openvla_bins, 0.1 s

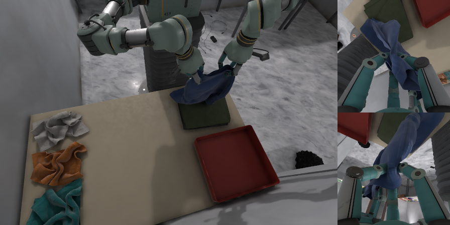R 114 -147 655, 41 28 87, -21 -90 39, 7, tips 0 -20 143, 10 -1 147, -5 -2 147. L 232 -165 671, -10 45 89, 20 88 -42, 2, tips 0 10 147, 7 -5 149, -7 -5 148. Base. Camera 897, 5 -44 -90

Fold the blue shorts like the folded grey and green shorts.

129 135 129 128 128 128 48 128 128 128 128 128 128 128 128 128 129 134 129 128 128 128 69 128 128 128 128 128 128 128 128 128 128 128 128
